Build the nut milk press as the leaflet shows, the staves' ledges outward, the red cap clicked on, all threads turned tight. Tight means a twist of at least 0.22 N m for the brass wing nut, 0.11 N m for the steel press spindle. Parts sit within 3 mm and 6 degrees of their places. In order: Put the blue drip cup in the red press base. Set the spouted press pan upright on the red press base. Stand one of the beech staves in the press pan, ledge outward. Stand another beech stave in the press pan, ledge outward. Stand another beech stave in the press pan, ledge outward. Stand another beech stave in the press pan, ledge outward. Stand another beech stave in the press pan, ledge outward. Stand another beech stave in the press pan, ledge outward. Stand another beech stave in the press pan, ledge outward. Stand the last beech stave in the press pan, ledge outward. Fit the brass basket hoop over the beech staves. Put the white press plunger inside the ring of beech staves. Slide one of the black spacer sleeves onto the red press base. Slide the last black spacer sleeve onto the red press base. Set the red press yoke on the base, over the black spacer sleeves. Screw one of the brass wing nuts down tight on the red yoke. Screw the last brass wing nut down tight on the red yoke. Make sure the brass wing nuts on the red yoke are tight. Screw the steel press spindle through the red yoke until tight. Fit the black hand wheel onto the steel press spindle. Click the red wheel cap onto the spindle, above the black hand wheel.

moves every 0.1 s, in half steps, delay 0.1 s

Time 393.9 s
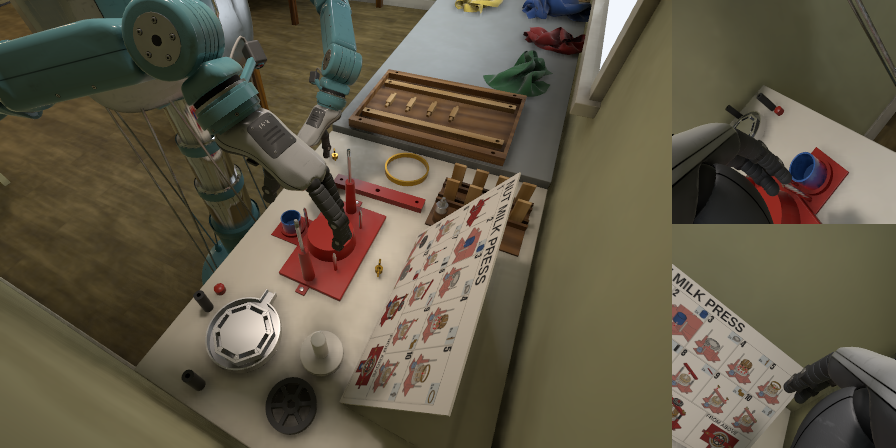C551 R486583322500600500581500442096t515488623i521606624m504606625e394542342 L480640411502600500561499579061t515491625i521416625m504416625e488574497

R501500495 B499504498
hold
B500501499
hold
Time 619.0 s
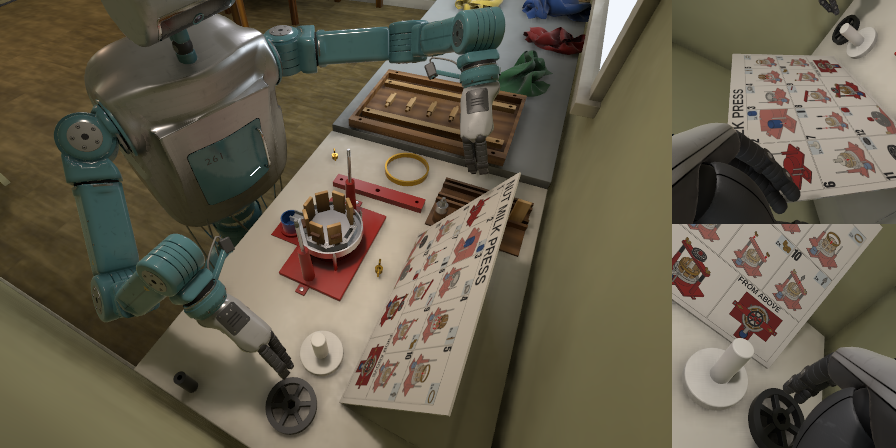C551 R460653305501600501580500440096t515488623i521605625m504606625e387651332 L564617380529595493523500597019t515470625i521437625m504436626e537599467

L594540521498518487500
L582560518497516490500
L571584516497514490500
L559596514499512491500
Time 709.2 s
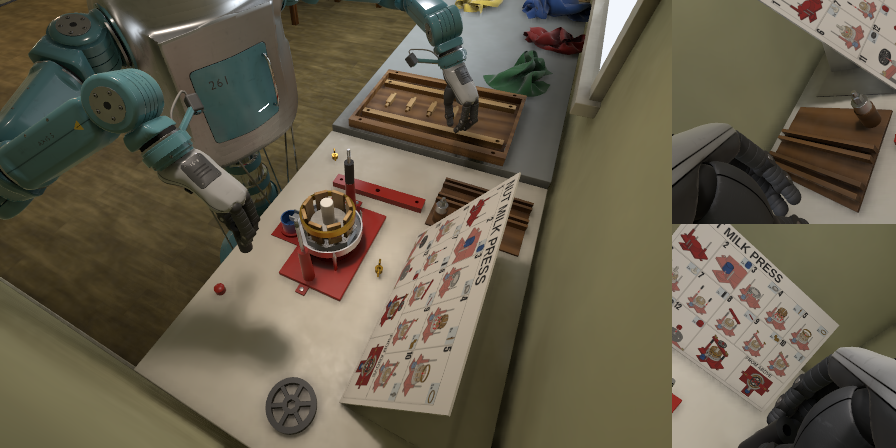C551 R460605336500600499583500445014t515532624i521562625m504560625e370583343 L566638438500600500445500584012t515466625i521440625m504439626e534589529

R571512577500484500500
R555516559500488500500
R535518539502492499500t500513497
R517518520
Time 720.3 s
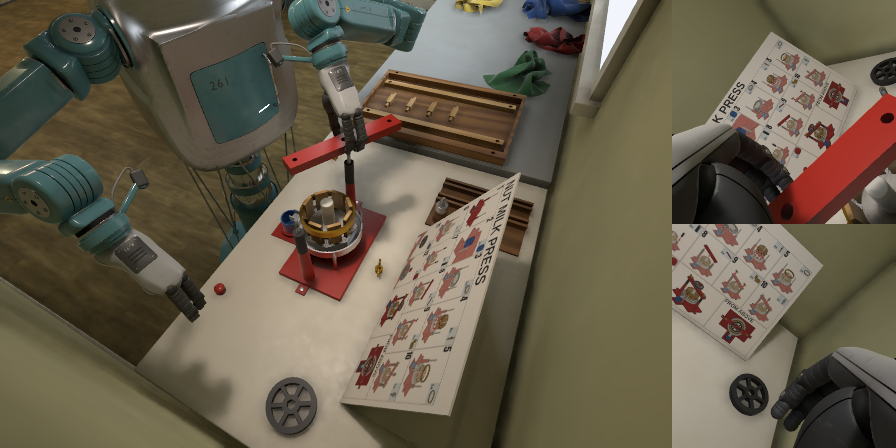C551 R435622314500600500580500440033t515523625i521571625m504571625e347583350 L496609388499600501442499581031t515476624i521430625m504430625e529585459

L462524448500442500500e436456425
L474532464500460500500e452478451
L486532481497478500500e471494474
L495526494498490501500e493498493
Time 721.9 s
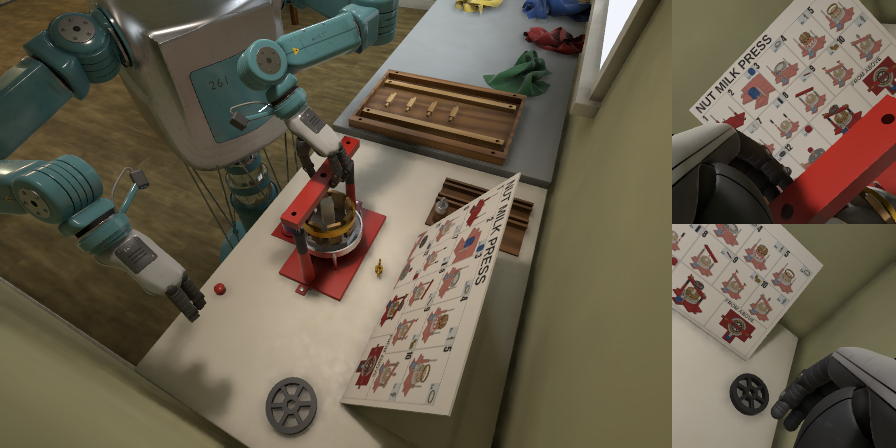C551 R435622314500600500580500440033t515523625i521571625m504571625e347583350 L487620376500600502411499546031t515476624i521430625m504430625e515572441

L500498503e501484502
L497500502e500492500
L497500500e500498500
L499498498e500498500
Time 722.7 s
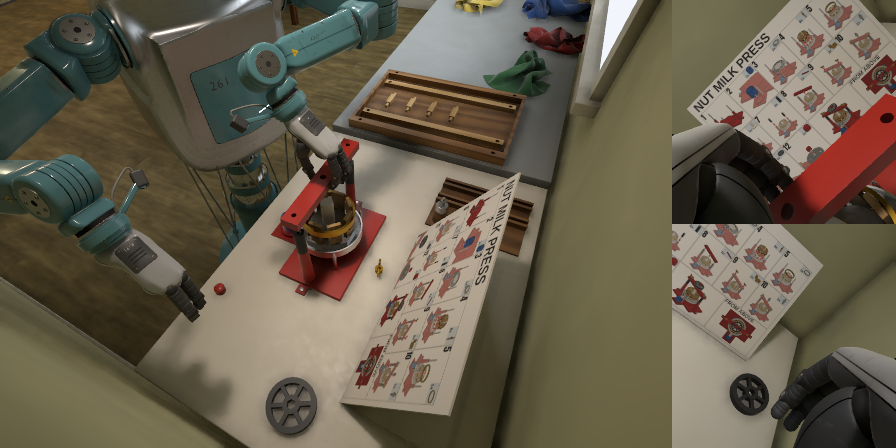C551 R435622314500600500580500440033t515523625i521571625m504571625e347583350 L487621376500600502411499546031t515476624i521430625m504430625e515570441

hold
L500498500
hold
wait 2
L500502500
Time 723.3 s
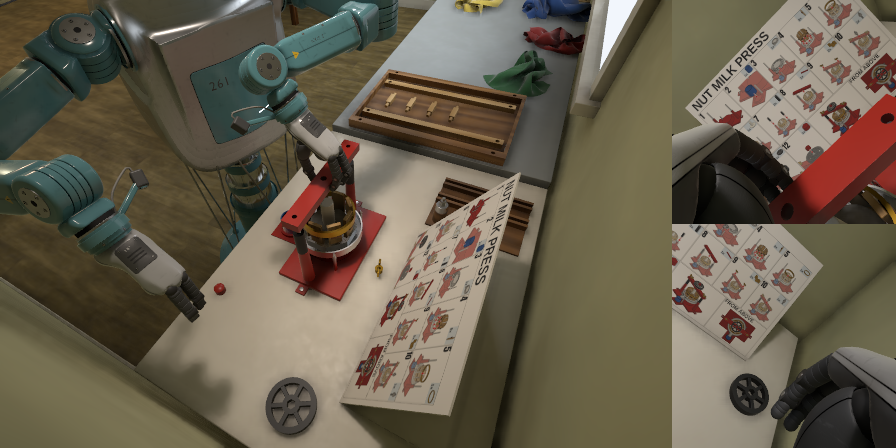C551 R435622314500600500580500440033t515523625i521571625m504571625e347583350 L487622376500600502411499546031t515476624i521430625m504430625e515571441

L500508500
L500518500
L500524500
L500522500
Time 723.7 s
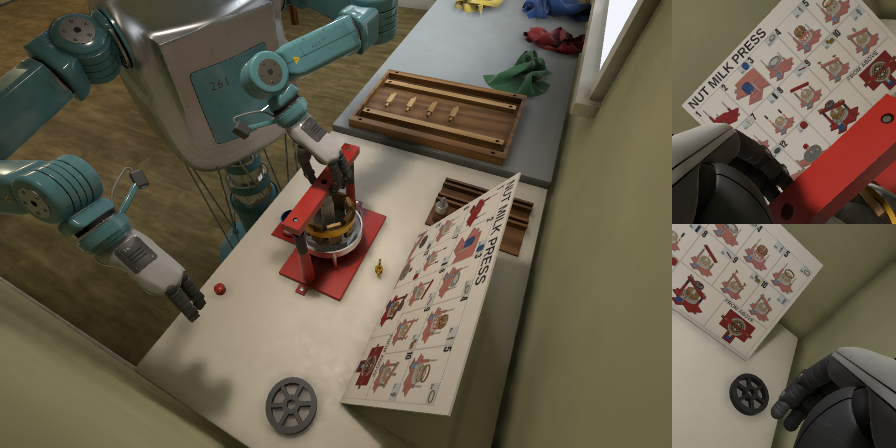C551 R435622314500600500580500440033t515523625i521571625m504571625e347583350 L487625376499600502411499546031t515476624i521430625m504430625e515572441

L500516500
L500510500
L500504500
L500500500
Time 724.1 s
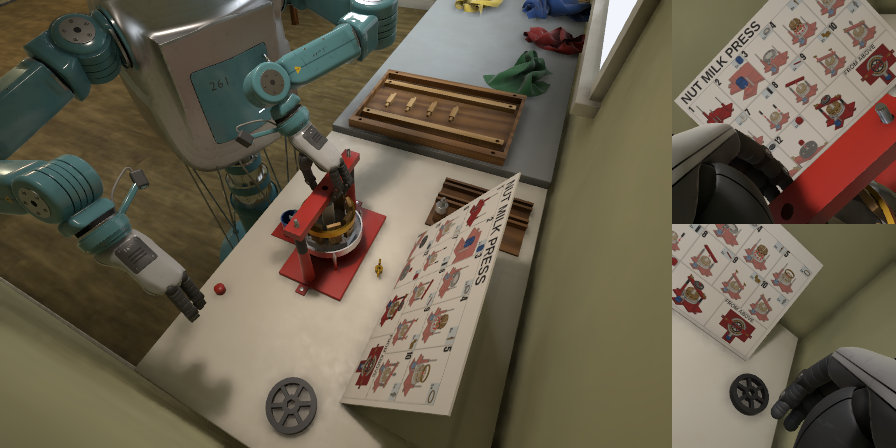C551 R435622314500600500580500440033t515523625i521571625m504571625e347583350 L487628376500600502411499546031t515476624i521430625m504430625e515574441

hold
hold
L500500500501500502500t501486497i499508499m501505499
Lt500495499i500503499m500502499
Lt500501500i500499500m500499500
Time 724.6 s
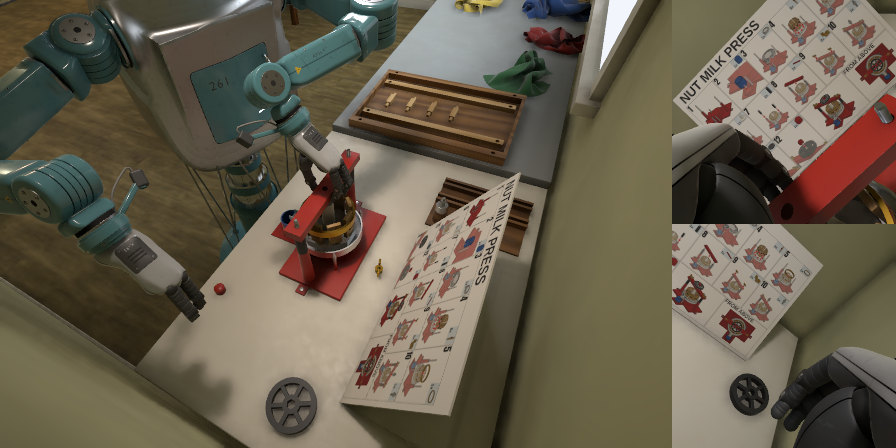C551 R435622314500600500580500440033t515523625i521571625m504571625e347583350 L487628376499600502411498546032t515476624i521430625m504430625e515575441

Lt500501500i500499500
Lt500501500i500498500m500498500
Lt500502500i500497500m500497500
Lt500506500i500494500m500494500
Lt500506500
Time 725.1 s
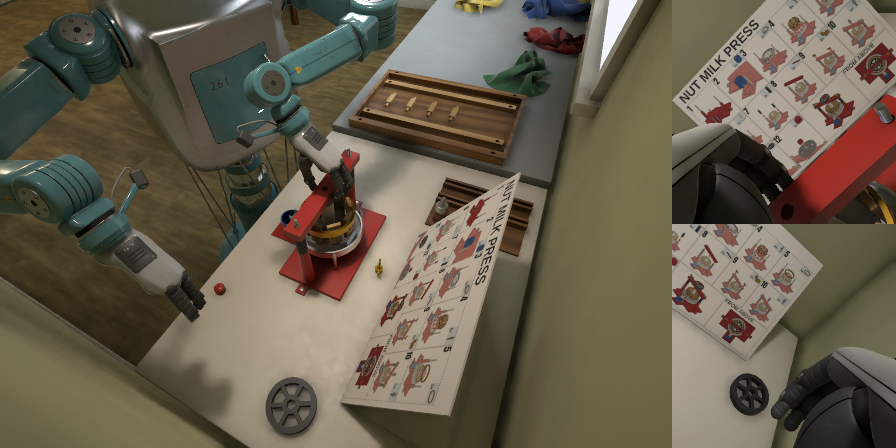C551 R435622314500600500580500440033t515523625i521571625m504571625e347583350 L487628376499600502411498546037t515479624i521427625m504427625e515575441

Lt500504500
hold
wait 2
L500492503500502500500
L499480506500508500500
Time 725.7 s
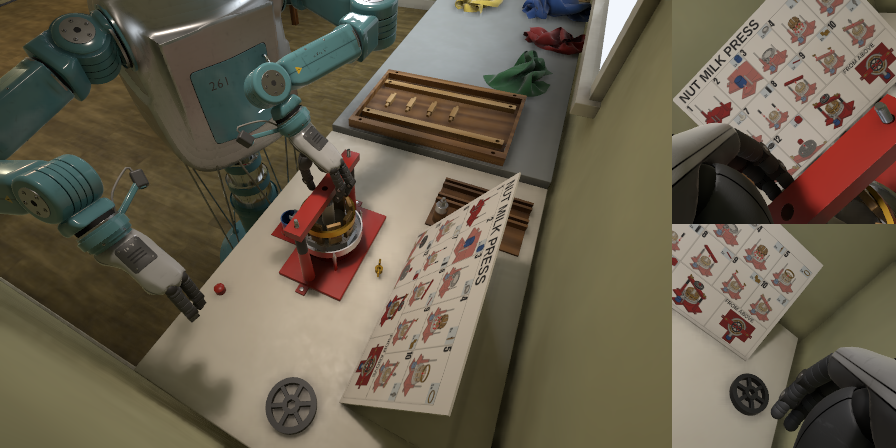C551 R435622314500600500580500440033t515523625i521571625m504571625e347583350 L487628376499600502411498546046t515484624i521423625m504423625e515575441

L498466518500520500500
L499456533500534500500e539468536
L502452550499552498500e559464561
L502456565500568500500t500496500i500503500m500503500e569470581
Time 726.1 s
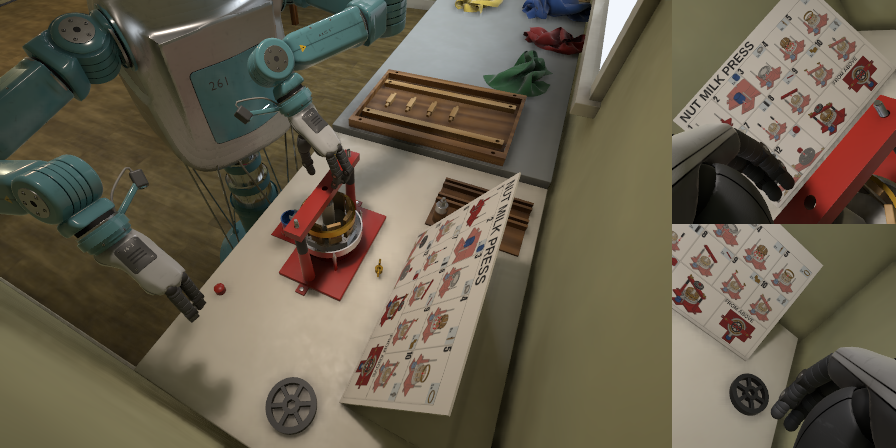C551 R435622314500600500580500440033t515523625i521571625m504571625e347583350 L487621381500600502422498562046t515484624i521423625m504423625e519571445

L501468573501578502500t500494500i500505500m500505500e574484599
L501478576501582502500t500494500m500505500e566494608
L500490579500582500500t500496500i500505500m500505500e559506615
L500496579500584500500t500496500i500503500m500501500e548510618
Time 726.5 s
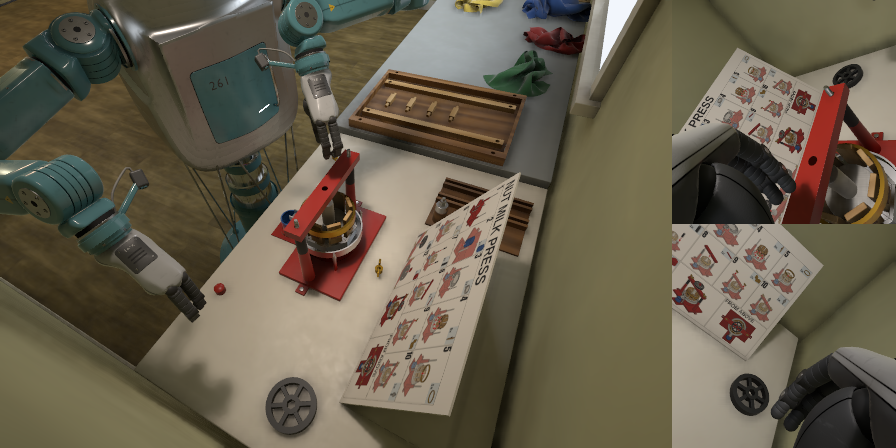C551 R435622314500600500580500440033t515523625i521571625m504571625e347582350 L487614399501600501475499597035t515478624i521428625m504428625e536567471

L501502580501584502500t500499500i500501500m500502500e536510617
L502502578501584502500t500495499i500503499m500502499e525506613
L502502578501582502500t499500500i500501500m500501500
L502504578501582502500t500501500i500500501
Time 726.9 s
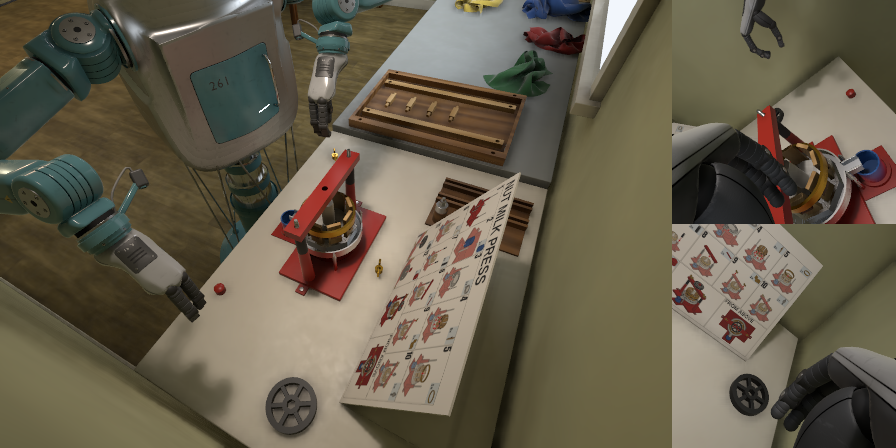C551 R435622314500600500580500440033t515523625i521571625m504571625e347583350 L488614414502600501528499596030t515475624i521431625m504430625e542568489

L501518573501582502500
L502536570501578502500i500499500
L502562568501574502500
L504584566501572502500
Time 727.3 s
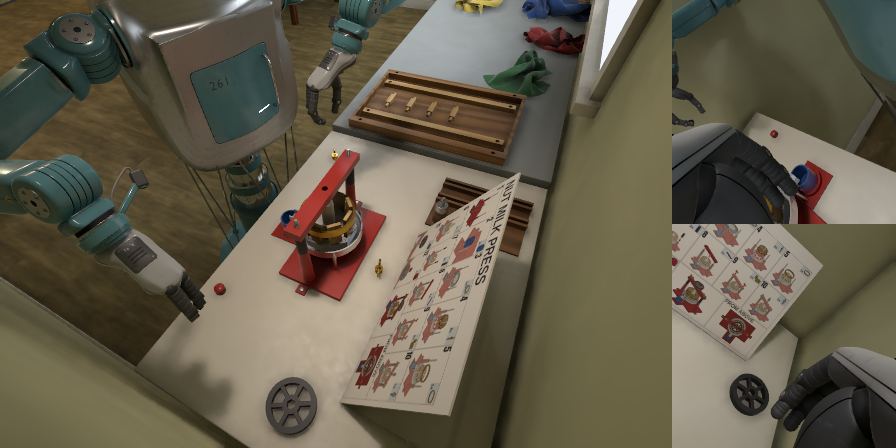C551 R435622314500600500580500440033t515523625i521571625m504571625e347583350 L488622431501600499580499560032t515477624i521430625m504430625e542574507

L502600565501570502500
L501608563503568500500e494542502
L500612562502568499500e495540496
L502610560500566500500e493542490
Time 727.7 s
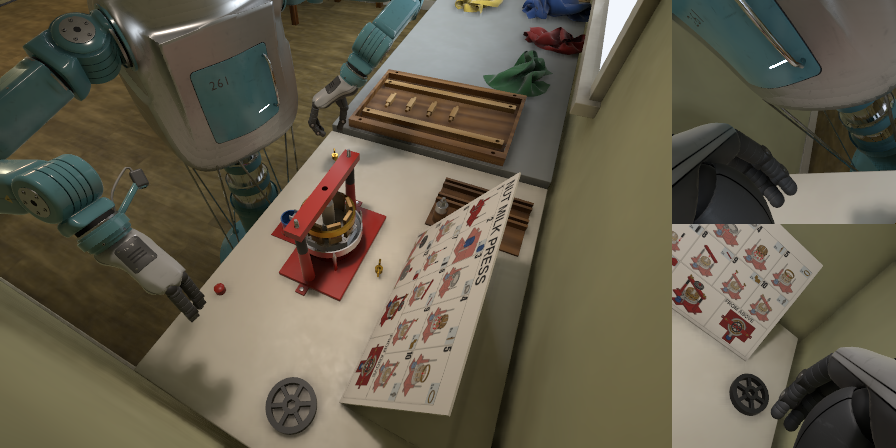C551 R435622314500600500580500440033t515523625i521571625m504571625e347583350 L488641443500600500598500519032t515477624i521430625m504430625e541582509

L501598556500560500500e493538487
L500582547500552500500
L499558533500536500500
L500536520502522499500
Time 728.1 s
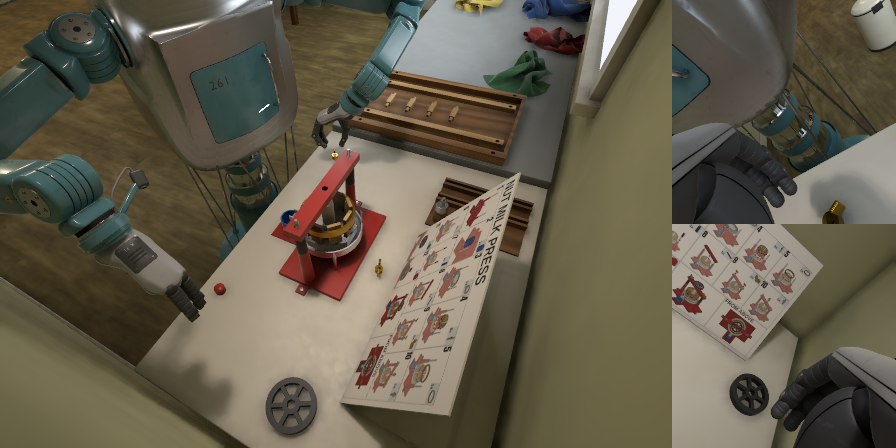C551 R435622314500600500580500440033t515523625i521571625m504571625e347583350 L488661454499600500598501478032t515477624i521430625m504430625e540590507

L503518510500512497500
hold
L500500500500500500500
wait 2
L499504498
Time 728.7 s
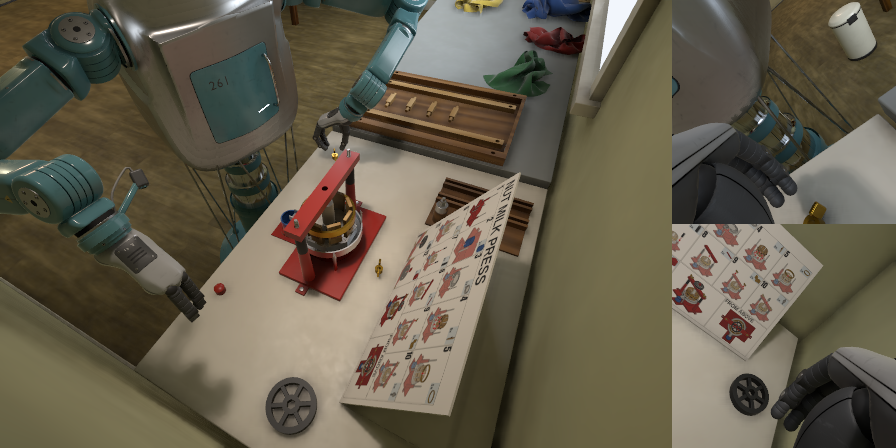C551 R435622314500600500580500440033t515523625i521571625m504571625e347583350 L488664456500600500596500471032t515477624i521430625m504430625e539592506

L499510498
L500518500500502500500
L500524500
L500528500
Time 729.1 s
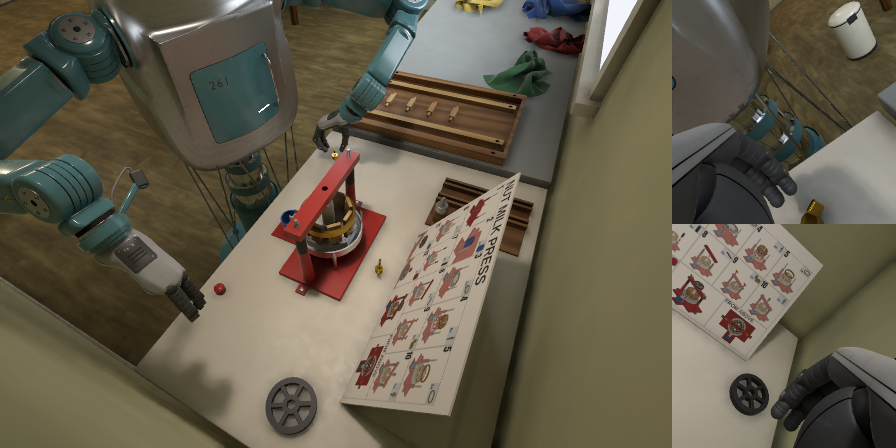C551 R435622314500600500580500440033t515523625i521571625m504571625e347583350 L488666456500600500596500471032t515477624i521430625m504430625e539593505

L500526500
L500518500
L498510501
hold
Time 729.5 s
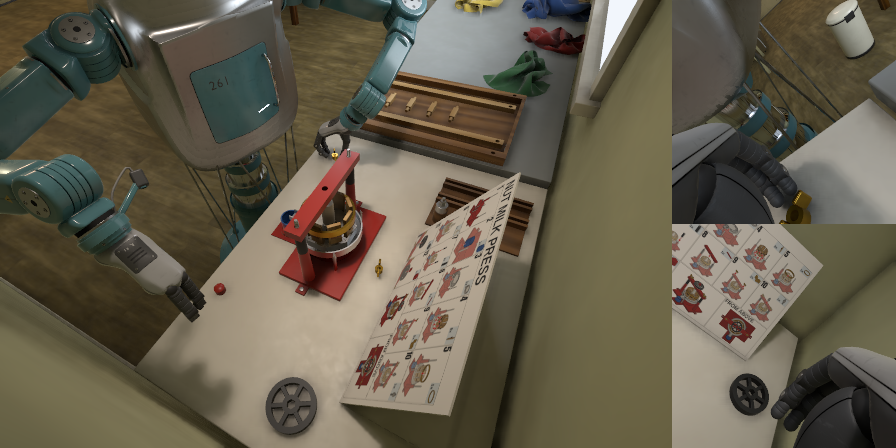C551 R435622314500600500580500440033t515523625i521571625m504571625e347583350 L488671456500600500596500471032t515477624i521430625m504430625e538596504

hold
Lt500497500i500503500m500503500
Lt500495500i500505500m500505500
Li500505500m500505500
Lt500496500i500505500m500505500
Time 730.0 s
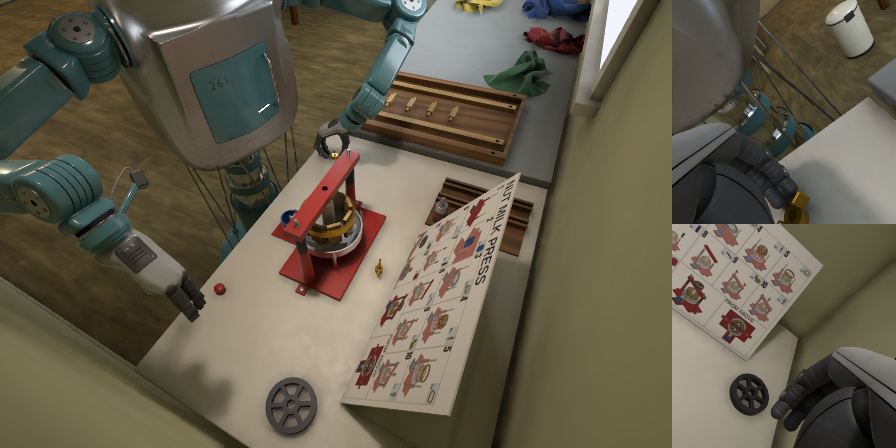C551 R435622314500600500580500440033t515523625i521571625m504571625e347583350 L488672456500600500596500470027t515474624i521432625m504432625e538596504

Lt500496500i500505500m500505500
Lt500496500i500505500m500505500
Lt500496500i500505500m500505500
Lt500496500i500505500m500505500
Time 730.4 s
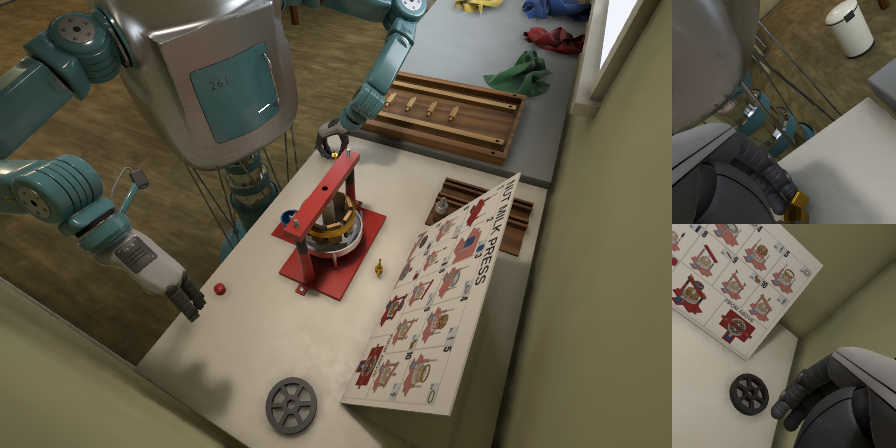C551 R435622314500600500580500440033t515523625i521571625m504571625e347583350 L488672456500600500596500471016t515470624i521438625m504438625e538596504

Lt500496500i500505500m500505500
Lt500501500i500500499m500505500
Lt500496499i500503499m500501499
Lt501490497i500506498m500501498
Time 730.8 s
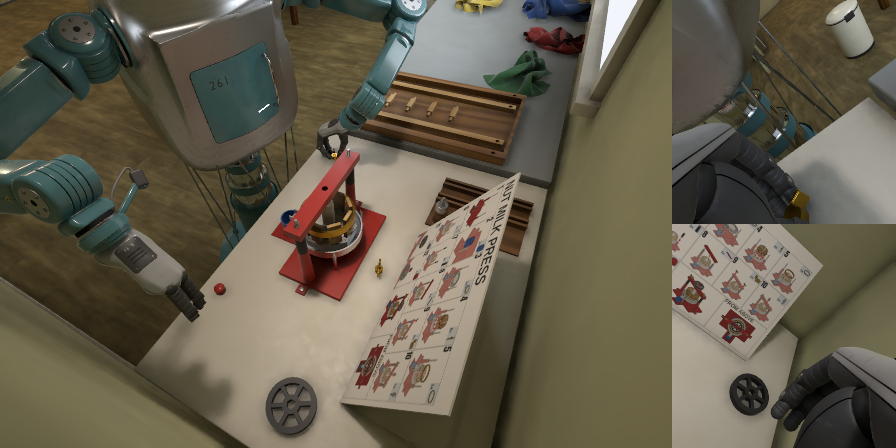C551 R435622314500600500580500440033t515523625i521571625m504571625e347583350 L488672456500600500596500471012t515469625i521441626m504444626e538596504

Lt501486496i499508498m500502498
Lt501490497i499507498
Lt501490497
Li500508497
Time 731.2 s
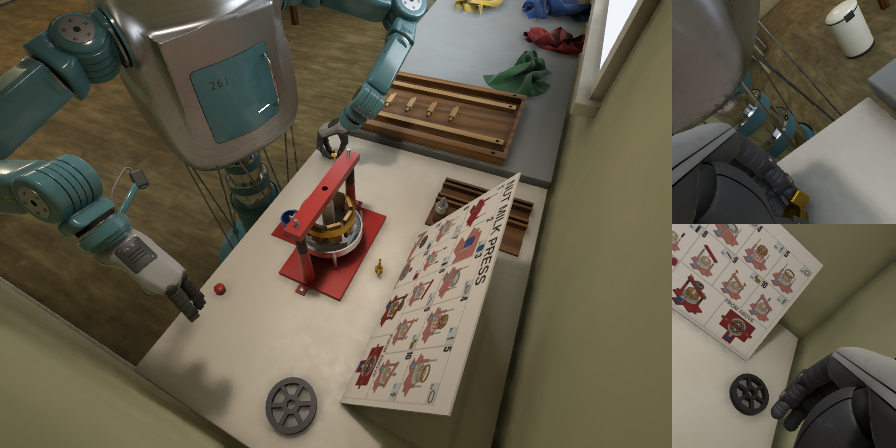C551 R435622314500600500580500440033t515523625i521571625m504571625e347583350 L488672456500600500596500471010t515467624i521441626m504443625e538596504

hold
hold
L502494499t501489497
L500484497500498500500
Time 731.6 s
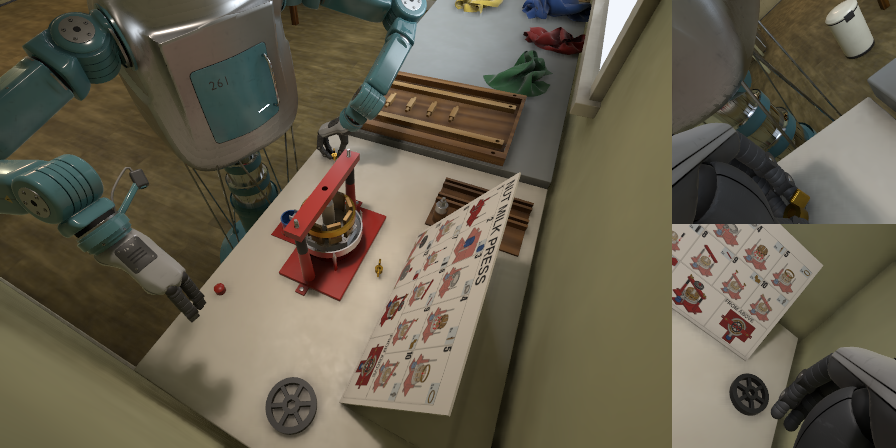C551 R435622314500600500580500440033t515523625i521571625m504571625e347583350 L488672456500600500596500471009t515467624i522442625m504443625e538596504

L501464492500490500500
L504444485500482500500t502488497m501503499
L507420475500472500500i499508497e511460515
L507402468500464500500t502488496
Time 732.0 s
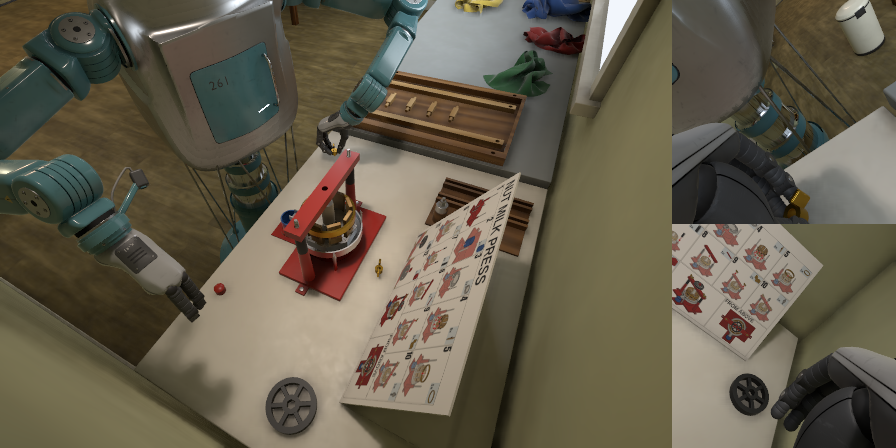C551 R435622314500600500580500440033t515523625i521571625m504571625e347583350 L489665454500600500597500477009t515467624i522442625m504443625e539593506

L506390461500458500500t502487496i499509497m500504498
L508386460500456500500
L508384460498454501500i499510497
L508386460500454503500e504450509
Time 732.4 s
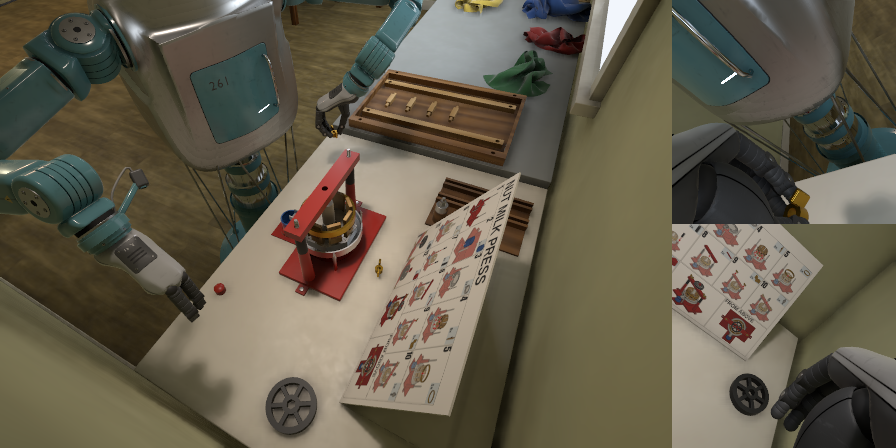C551 R435622314500600500580500440033t515523625i521571625m504571625e347583350 L490642447501600500600499506009t515466624i522442626m504443625e541583509

L508396457501452502500e504452502
L509408451500446500500e503458500
L510430446500440500500e503468498
L512454442500434500500e502474489
